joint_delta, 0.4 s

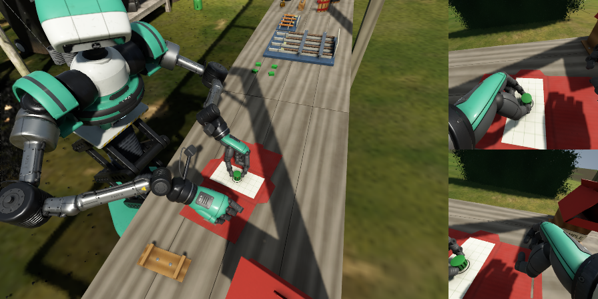R joints 77 53 -68 101 49 -44 67, 647 -132 886, 21 46 -87, 98 -8 19, 11, tips 17 28 106, 18 66 107, 6 43 74, -9 40 66, -21 39 59. L joints 69 31 -66 106 25 -76 102, 594 7 848, 21 -46 -86, -91 -42 1, 11, tips 15 -29 125, 15 -64 125, 7 -45 63, -10 -43 56, -22 -42 51. Torso joints 178. Base. Camera 840 -454 1537, -36 57 -74, 86 51 -3

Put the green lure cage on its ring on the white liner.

R500500500500500500500501t500499500i500499500m500500499r500500500l499500500 L496499498497496505501489t501490497i501510497m500500500r500500500l500500500 B500500500
